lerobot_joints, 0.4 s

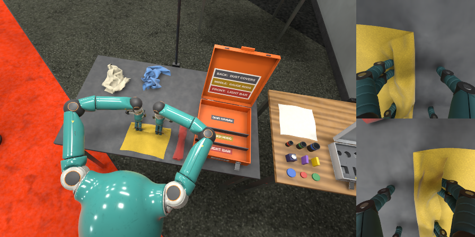R joints 118 51 -74 98 95 -91 -106, 518 -69 20, -1 -1 -100, -100 2 1, 87, tips 0 -52 146, 12 52 146, -12 52 146. L joints 136 52 -100 97 -72 74 68, 521 63 20, 0 -1 -100, 100 -1 0, 88, tips 0 53 146, 12 -52 146, -12 -51 146. Torso joints 321. Base. Camera 21 -215 1124, 46 3 -89, 16 -99 5
{"right_j1.pos": 118.2, "right_j2.pos": 51.4, "right_j3.pos": -73.9, "right_j4.pos": 97.7, "right_j5.pos": 95.1, "right_j6.pos": -91.4, "right_j7.pos": -106.0, "right_grip.pos": 69, "right_thumb_x.pos": 0.0, "right_thumb_y.pos": -52.5, "right_thumb_z.pos": 146.0, "right_index_x.pos": 11.5, "right_index_y.pos": 52.0, "right_index_z.pos": 146.1, "right_middle_x.pos": -11.5, "right_middle_y.pos": 52.1, "right_middle_z.pos": 146.5, "left_j1.pos": 136.4, "left_j2.pos": 51.7, "left_j3.pos": -99.8, "left_j4.pos": 97.1, "left_j5.pos": -71.6, "left_j6.pos": 73.6, "left_j7.pos": 68.4, "left_grip.pos": 70, "left_thumb_x.pos": 0.0, "left_thumb_y.pos": 52.9, "left_thumb_z.pos": 145.9, "left_index_x.pos": 11.5, "left_index_y.pos": -52.3, "left_index_z.pos": 146.3, "left_middle_x.pos": -11.5, "left_middle_y.pos": -51.4, "left_middle_z.pos": 145.9, "t1.pos": 321.2, "forward.pos": 0.0, "left.pos": 0.0, "turn_left.pos": 0.0}

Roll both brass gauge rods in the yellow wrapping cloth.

{"right_j1.pos": 118.2, "right_j2.pos": 52.2, "right_j3.pos": -73.4, "right_j4.pos": 100.5, "right_j5.pos": 95.5, "right_j6.pos": -91.6, "right_j7.pos": -104.0, "right_grip.pos": 69, "right_thumb_x.pos": 0.0, "right_thumb_y.pos": -52.3, "right_thumb_z.pos": 145.8, "right_index_x.pos": 11.5, "right_index_y.pos": 51.9, "right_index_z.pos": 146.9, "right_middle_x.pos": -11.5, "right_middle_y.pos": 51.8, "right_middle_z.pos": 146.5, "left_j1.pos": 137.1, "left_j2.pos": 52.4, "left_j3.pos": -99.7, "left_j4.pos": 99.3, "left_j5.pos": -71.6, "left_j6.pos": 73.5, "left_j7.pos": 70.5, "left_grip.pos": 69, "left_thumb_x.pos": 0.0, "left_thumb_y.pos": 53.1, "left_thumb_z.pos": 145.9, "left_index_x.pos": 11.5, "left_index_y.pos": -52.5, "left_index_z.pos": 147.0, "left_middle_x.pos": -11.5, "left_middle_y.pos": -51.4, "left_middle_z.pos": 147.5, "t1.pos": 321.2, "forward.pos": 0.2, "left.pos": 0.0, "turn_left.pos": 0.0}
